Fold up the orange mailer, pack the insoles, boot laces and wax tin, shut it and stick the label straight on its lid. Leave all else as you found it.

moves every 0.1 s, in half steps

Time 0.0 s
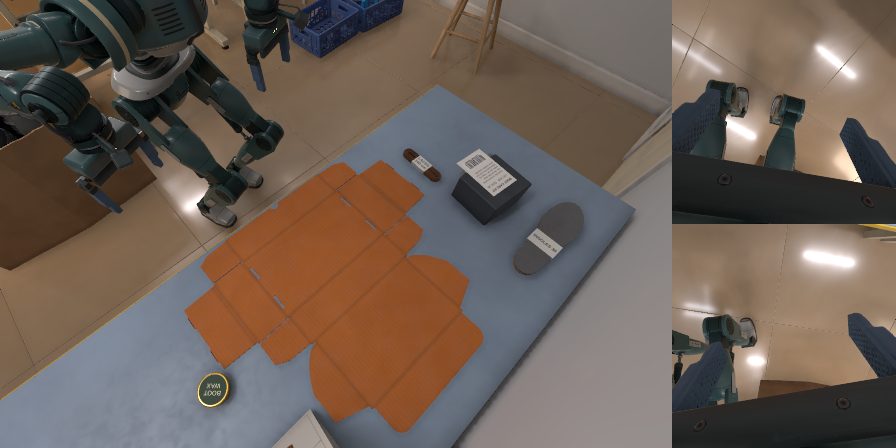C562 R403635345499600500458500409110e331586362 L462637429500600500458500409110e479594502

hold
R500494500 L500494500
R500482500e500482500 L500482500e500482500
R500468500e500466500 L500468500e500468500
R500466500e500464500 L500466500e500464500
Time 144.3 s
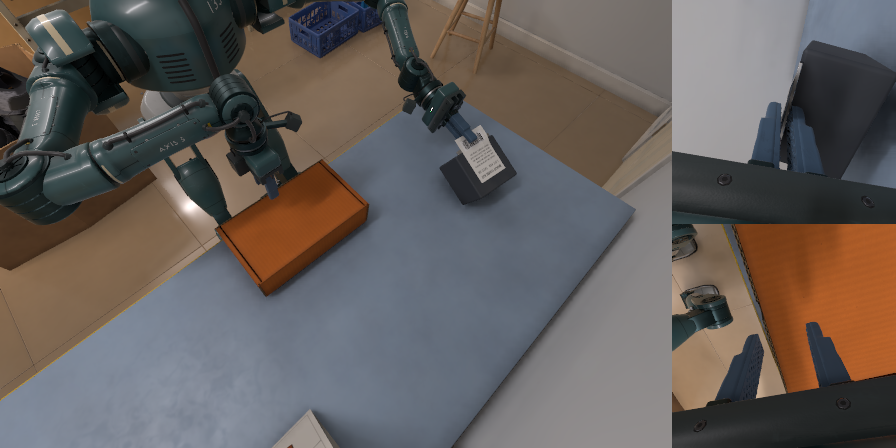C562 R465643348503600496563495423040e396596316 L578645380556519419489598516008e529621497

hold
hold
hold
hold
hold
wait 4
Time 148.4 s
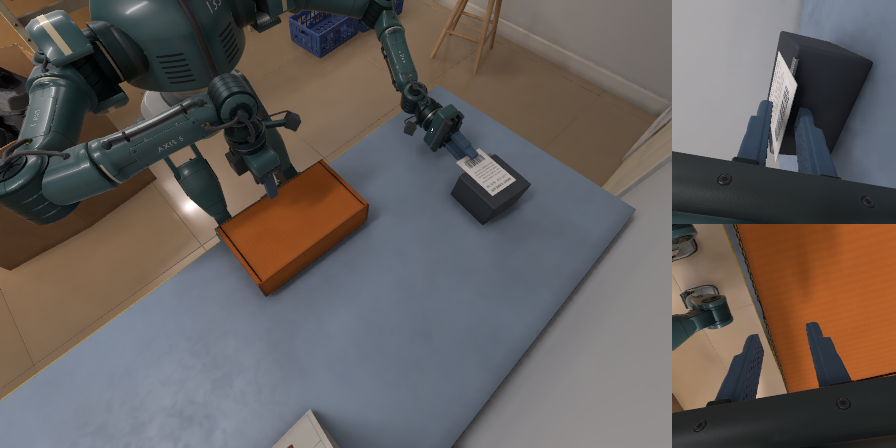C562 R464643348504600496563495423040e396597316 L581655375557514419492599512022e528631491

L500502500
hold
L500502500
hold
hold
hold
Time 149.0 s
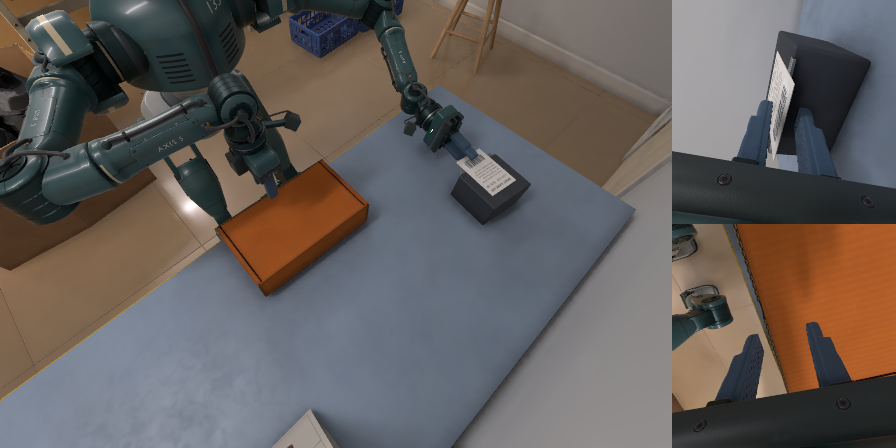C562 R464643348504600496563495423040e396597316 L581655376557514419492599512022e528631491

L502500504500502500497
L505500506
L505500506
L503502502500500500491
hold
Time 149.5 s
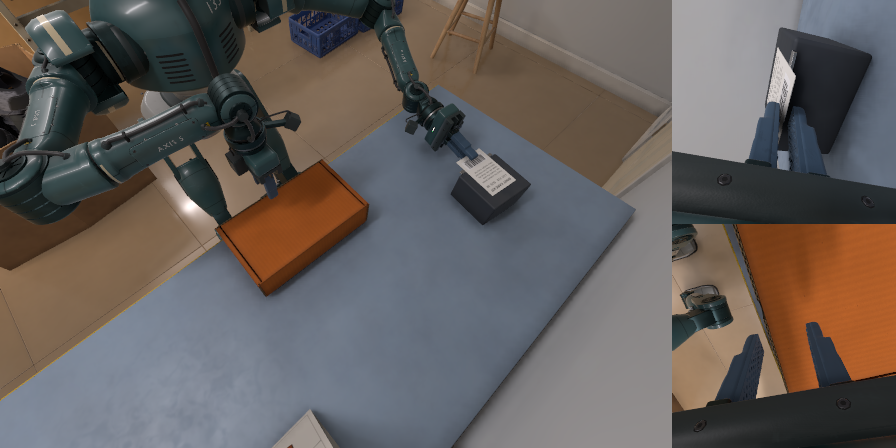C562 R464643348504600496563495423040e396597316 L582656376556514418492599512010e528631492

hold
hold
L500500500500500500490
hold
R500500500
hold
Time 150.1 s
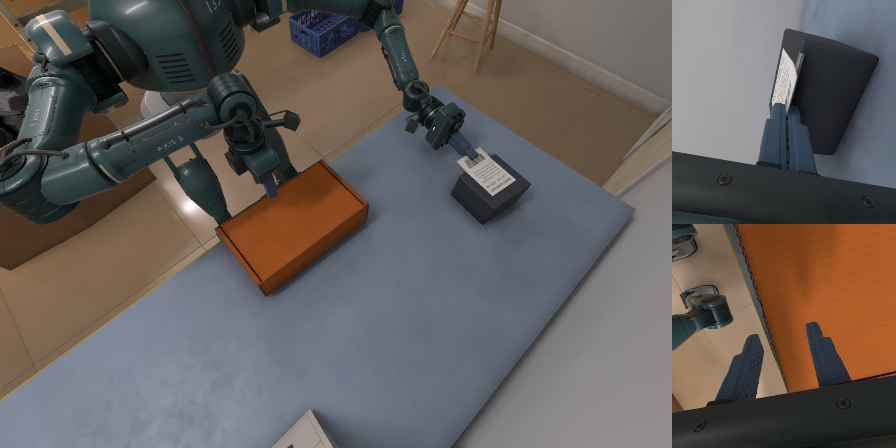C562 R464643348504600496563495423040e396597316 L582654376556512418493599510000e528631492

hold
hold
hold
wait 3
L496496505
L493478510
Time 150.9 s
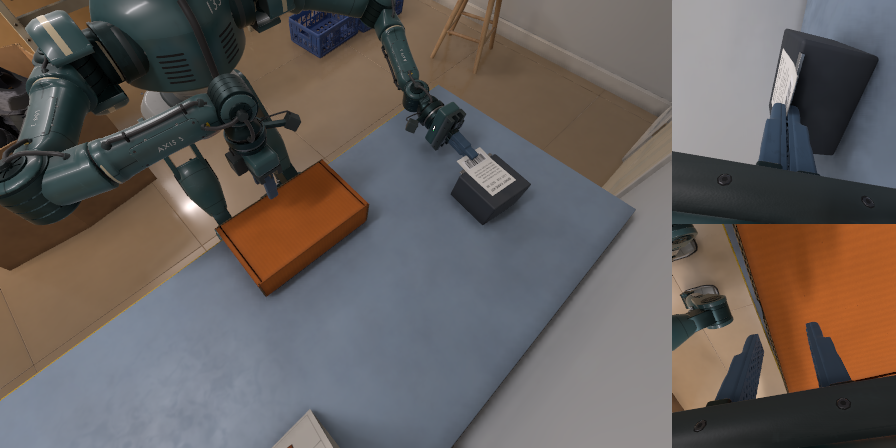C562 R465643348504600496563495423040e396597316 L582653376556513418492599511000e528631492

L487460517
L485452523
L485456523
L486460522
L490474513
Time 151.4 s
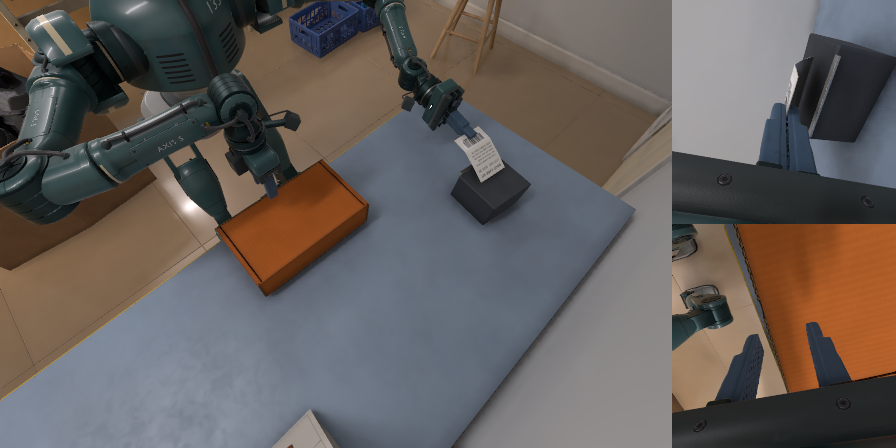C562 R464643348504600496563495423040e396597316 L578643382556514418492599512000e528622499

hold
L500500500
hold
hold
hold
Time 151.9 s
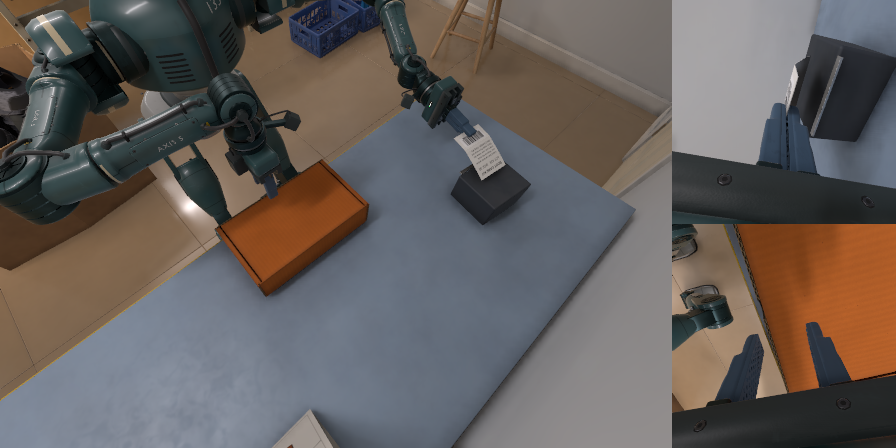C562 R464643348504600496563495423040e396597316 L577642383556514418493599512000e528621500

hold
L501498498
hold
hold
hold
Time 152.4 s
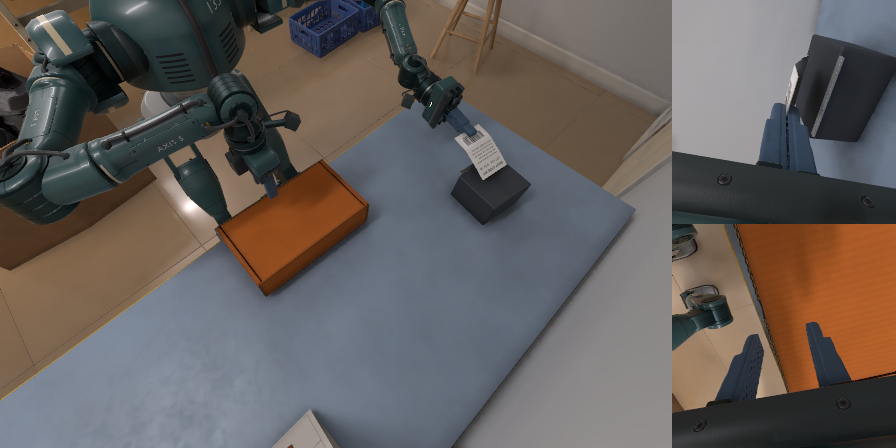C562 R464643348504600496563495423040e396597316 L578641382556514418493599512000e528621499

R524488475502500501489 L477494485
R550476448503500500473 L453488466502498501500
R566468430503500500500 L439486455e513500470
R574464423503500500469 L434484454502496501500e514506463
R581460418506500499500 L429484455
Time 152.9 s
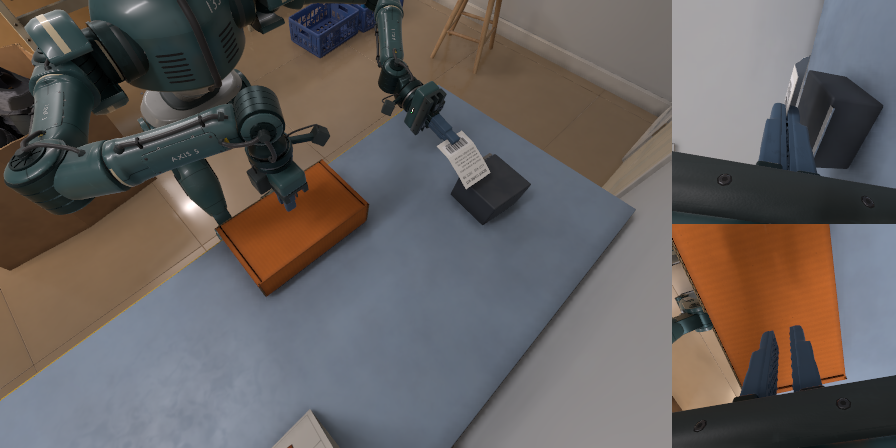C562 R479635332503600500563498422008e403594319 L564638373557515420491599513000e530621494

R581460418506500499500 L421488455
R569466427 L414488451499498502500
R555472441501500498500 L405488450499496502500
R531484466 L398490449502496501500e506532416
R511494489 L394492451e501530407
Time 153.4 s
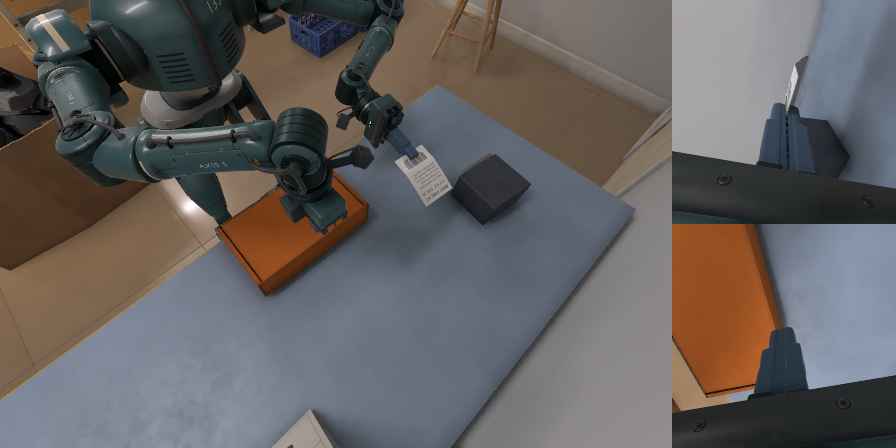C562 R493628318504600504563501422000e419591329 L538635360559516421490599513000e532629477

L394494454500498500500e493534404
L399498458500496500500
L402500460
L404502461502498501500
L408504462
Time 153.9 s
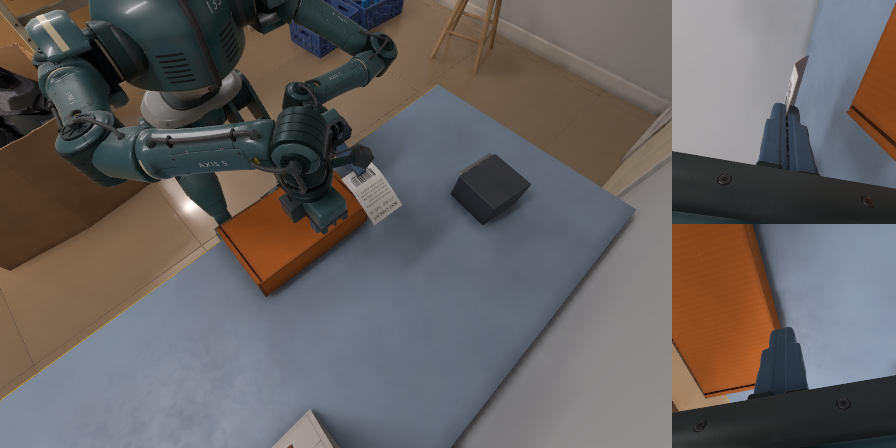C562 R493628318504600503563500422000e419591329 L511635349561517422489598514000e527639451

L411506462500498500500e458522410
L411508462e453518413
L414508461e448516417
L419510461e446514426
L425510460
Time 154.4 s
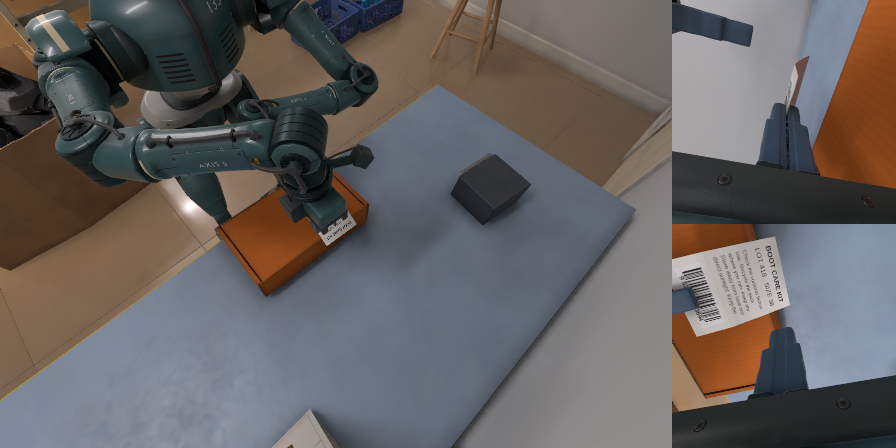C562 R493628318504600503563500422000e419591329 L488637339562517423490599513000e514644428

R500500500 L434510462
L446510466
L469506478
hold
hold
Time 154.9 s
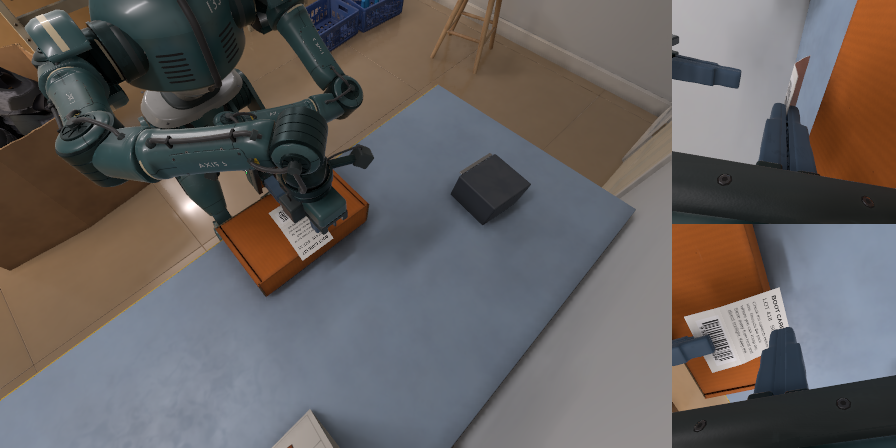C562 R493628318504600503563500422000e419591329 L479639333562517423490599514000e505646419

hold
hold
B491498500
B476496501
L496496502500498500500 B464493502
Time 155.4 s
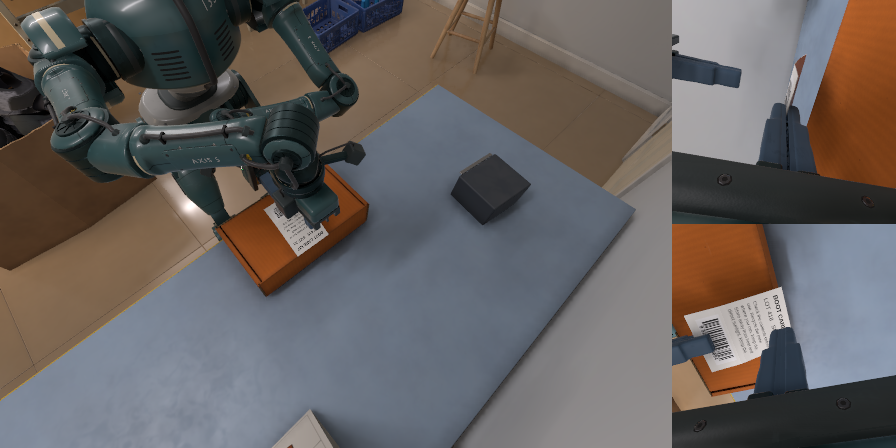C562 R488629322504600503563500422000e416591331 L474639337562517423489599514000e502646422

L495496504 B462493502
B472495501
B488498500
hold
hold
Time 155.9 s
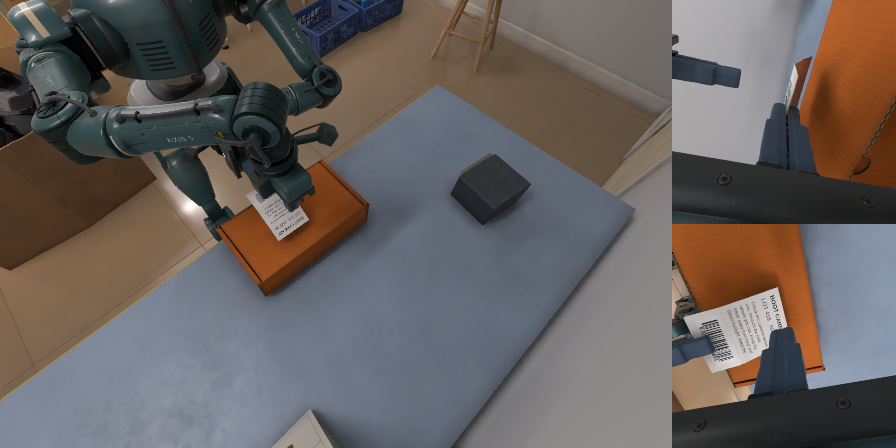C562 R481628328504600503563500423000e407591339 L466639344562517424489598514000e491646429

hold
hold
hold
R500504500 L501504498
R500528500500498500500 L505518491500498500500
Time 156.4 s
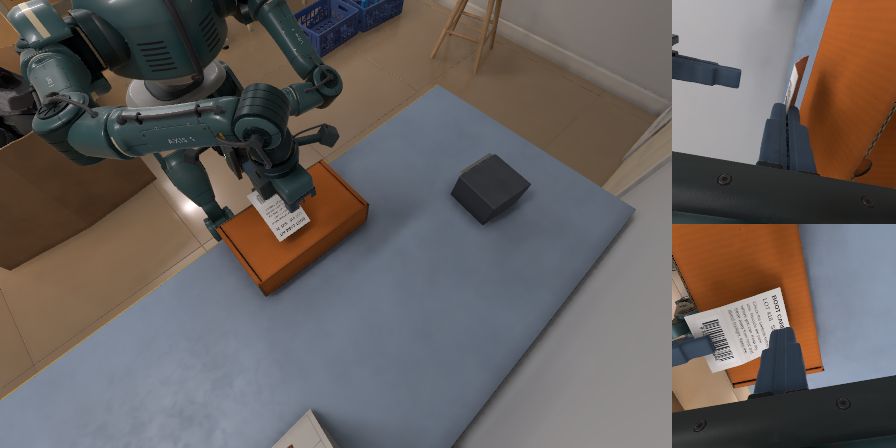C562 R481629328504600503564500423000e407591338 L467639343562517424489598513000e492646429

R498552499 L508534483500496500500
R500564497500498500500 L505540486500496500500
R500562497500496500500 L500538497
R502562501 L495536506
R500560500 L494532508
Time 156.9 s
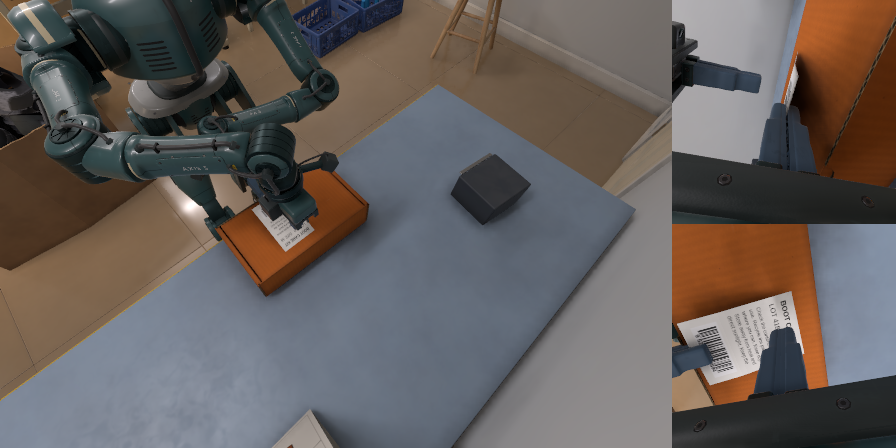C562 R481646328504600503565500424000e406599336 L467649342564517425489598513000e490650430

R500552500 L496520505
R500544500 L499506502
R500538500e498514496
R500530500e497508498 L500500500500500500510
R500516500
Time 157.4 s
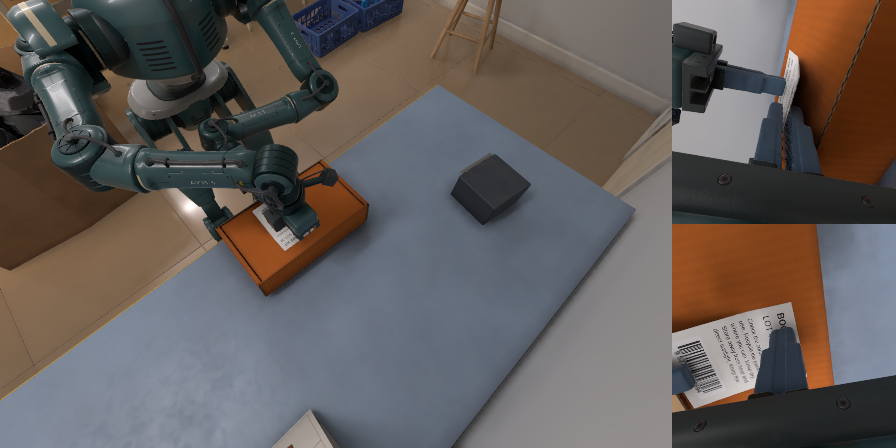C562 R481654328504600503565499424000e405604335 L467651342564517425489599513009e489651431

hold
hold
hold
hold
L499500502
